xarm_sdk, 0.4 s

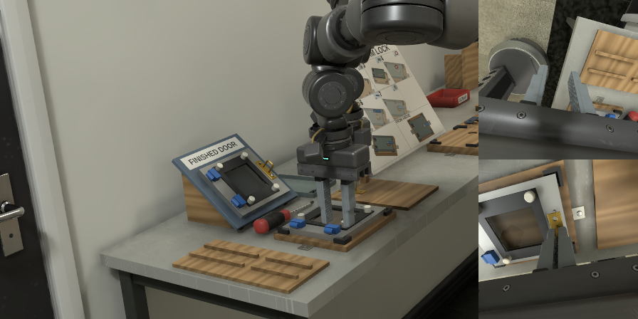R 456 -56 68, 0 0 -100, -49 -87 0, 3. L 469 283 119, 0 0 -100, 87 -49 0, 31. Base. Camera 395 1465 560, 18 -95 -27, -98 -16 -11
right.set_servo_cartesian([455.7, -55.7, 68.5, 179.9, 0.2, -29.6])
right.set_gripper_position(22)
left.set_servo_cartesian([468.8, 283.3, 119.2, -180.0, -0.1, 60.8])
left.set_gripper_position(237)
base.move(0.0, 0.0, 0.0)

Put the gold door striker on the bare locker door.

right.set_servo_cartesian([457.3, -55.4, 49.2, 179.9, 0.2, -29.4])
right.set_gripper_position(3)
left.set_servo_cartesian([468.9, 283.6, 119.1, -180.0, 0.0, 60.8])
